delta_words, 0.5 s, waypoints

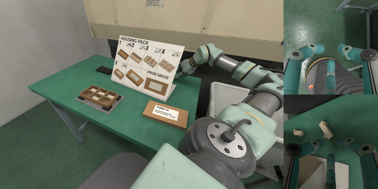R 249 389 658, -26 80 54, 26 60 -76, 31, tips 0 -23 147, 20 12 147, -20 12 147. L -511 374 -42, -17 84 51, -1 -52 85, 31, tips 0 23 146, 20 -12 147, -20 -12 146. Base. Head -48 41. Camera 444, 0 66 75, 100 0 0

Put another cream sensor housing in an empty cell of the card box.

R left 9 down 11 away 38 tipaway 4 cw 3 tipright 2 close 1t500500500i500499499m500500500 L right 0 tipaway 0 close 1t500500500i500500500m501501500 B500500500 E500500
